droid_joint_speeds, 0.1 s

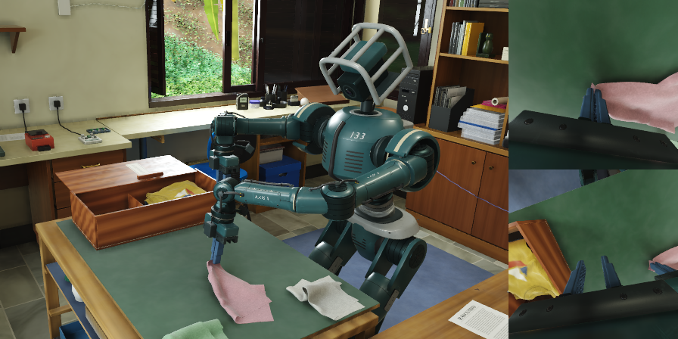R joints 84 47 -73 109 90 -103 64, 435 -197 180, 2 1 -100, 5 100 1, 30. L joints 80 4 -85 60 74 -81 57, 569 -15 58, 13 -5 -99, 0 100 -5, 2. Torso joints 348. Base. Camera 1230 1089 764, -55 -77 -32, -82 57 3

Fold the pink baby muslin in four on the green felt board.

[0.01, 0.13, 0.04, 0.09, 0.05, -0.03, 0.11, 0.73, -0.01, -0.25, 0.01, -0.21, -0.08, 0.05, 0.10, 0.99, 0.000, 0.000, 0.000, 0.00]
